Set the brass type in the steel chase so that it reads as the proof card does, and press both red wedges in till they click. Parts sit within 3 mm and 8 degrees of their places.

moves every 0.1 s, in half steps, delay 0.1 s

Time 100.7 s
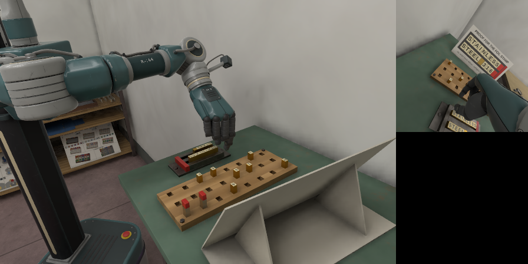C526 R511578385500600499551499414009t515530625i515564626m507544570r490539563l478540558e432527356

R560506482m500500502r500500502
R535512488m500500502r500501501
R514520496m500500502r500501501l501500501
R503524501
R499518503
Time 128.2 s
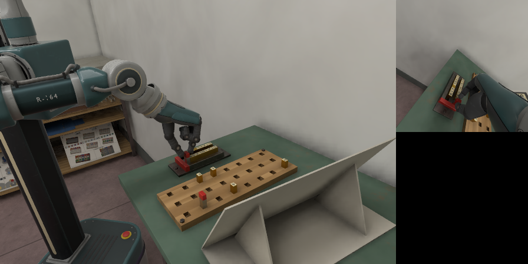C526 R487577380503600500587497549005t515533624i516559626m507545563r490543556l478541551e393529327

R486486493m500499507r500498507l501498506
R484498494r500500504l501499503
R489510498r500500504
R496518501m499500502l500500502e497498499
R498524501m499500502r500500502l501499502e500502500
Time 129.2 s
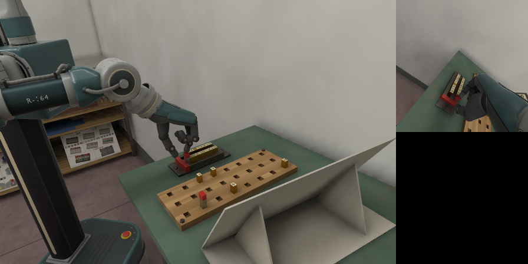C526 R485577378503600501586497551007t515530624i516561624m506543573r490541566l478539559e391529326

Rm500500501
Ri499505502
R494528499
R494514499
R496498498i499505502
R501488487i499505502
R508478473
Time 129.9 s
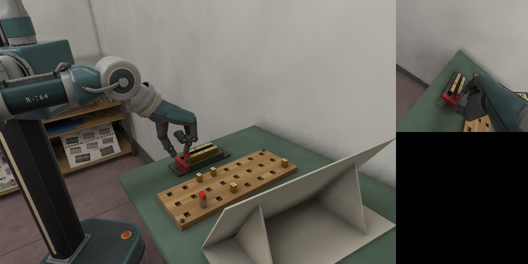C526 R484576377501600501586499551009t515530624i515565626m506543574r490540566l478539560e391529326

R516476448i500499500
R525482423i500496499
R530492408
R531496407i500498499e512498504
R531498410498500501500
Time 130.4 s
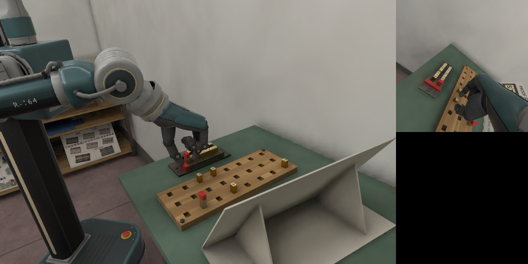C526 R490572359500600501586499551009t515530624i515564626m506543574r490540566l478539560e391529326

R529498413
R520506436
R512516463
R506526487
R502534499
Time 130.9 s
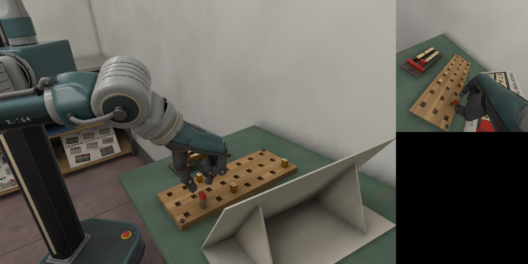C526 R496575342500600500586500552008t515530624i515563625m506543574r490540566l478539560e395530328

R498528501
R497514502
hold
hold
hold
Rt500505500i500495500
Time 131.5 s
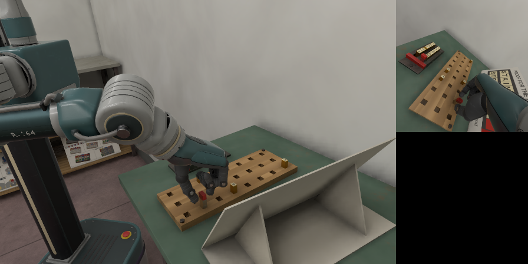C526 R496580342500600500586500551008t515530624i515563625m506543574r490540566l478539560e395532328

hold
Rt500505500i501494500
Rt500505500i501494500
Rt500505500i501494500
R499500503t500502499i500497499
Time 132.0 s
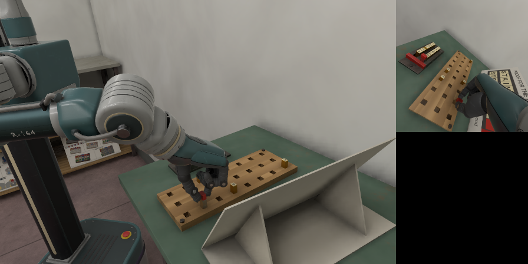C526 R496579342500600500586500551000t515536625i516557626m506543574r490540566l478539560e395532328

Rt501506497i501493497m500500498r500500499l501500499
Rt501509496i501491496m500500497r500500497l501500497
R497492502t501509497m500500497
R497482502m500500497r500500497l501501497
R497462509m500500497r500500497l501501497
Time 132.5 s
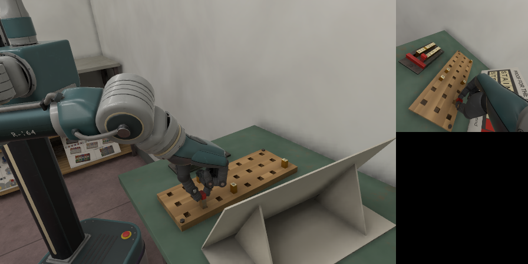C526 R496579342500600500586500551000t515536624i516556625m506543571r490540563l479539557e395532328

R494440521m500500497
R487440542m500500497r500500497l500500498e497474499
R478460568
R473484585m500500497r500501497l500500498
R472494588
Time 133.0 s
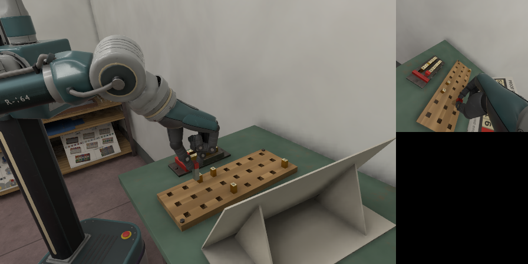C526 R494568350500600500586500551000t515536624i516556625m507544567r490540559l479540554e394527327

R474496590m500500497r500501498l500501498
R474498590e501492502
R472500591e501490502
R472500591m500501498r500501499l500501499e507494503
R476504576e509496503
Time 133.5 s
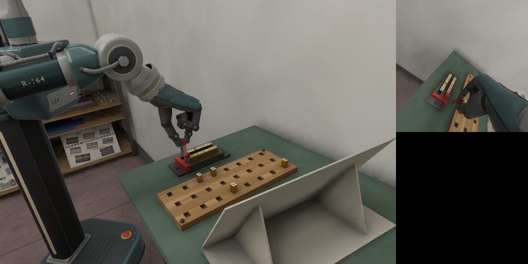C526 R486567375500600500586500551000t515536624i516556625m507544564r490541557l478541551e392525327

R484508552e507496503
R492520527r499501499
R496536512
R498538504
R498522501
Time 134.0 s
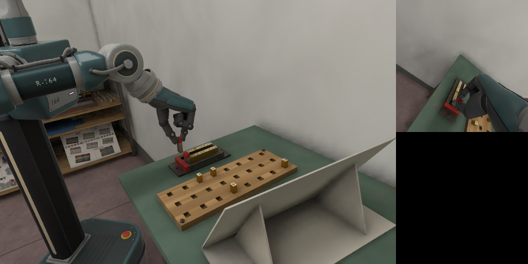C526 R484573385500600500586500551000t515536624i516556625m507545562r490542556l478542550e394525328

hold
hold
hold
R501502504499504496500
R502504506498508494500
R500508507
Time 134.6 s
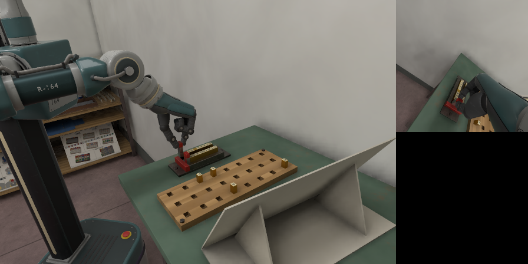C526 R484575385501600500586499550000t515536624i516556625m507545562r490543555l478542550e394527327

R501510504499502498500
R499514503
R498516501
R498514501
R499508503
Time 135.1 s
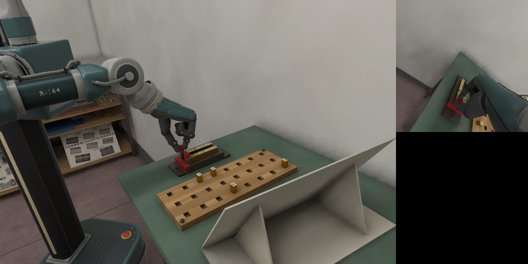C526 R484578385503600499588498548000t515536624i516556625m507545562r490543555l478542550e394528327

R499504503
hold
hold
R497498502t501507498i501494498
Rt500502499i500498499
